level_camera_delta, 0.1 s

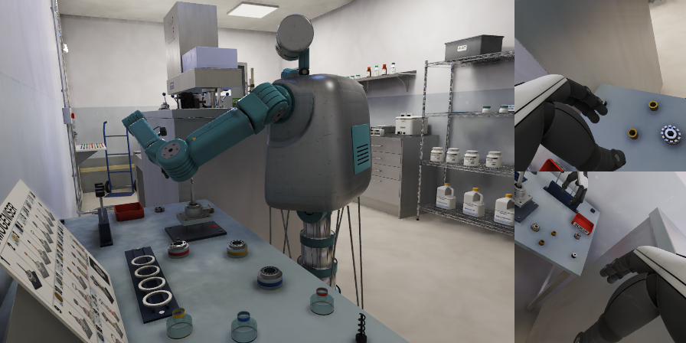R 56 45 1552, 0 100 0, -98 0 -20, 96, tips 15 -12 123, 21 106 124, 4 106 125. L -323 213 1221, 24 97 -3, -15 0 -99, 52, tips 15 -14 125, 24 -82 126, 6 -80 125. Base. Camera 393, -1 18 98, 100 3 0

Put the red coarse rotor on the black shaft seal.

R500500500500500500500t500500500i500500500m500500500 L464524548501496512505t499503500i501499500m500497500
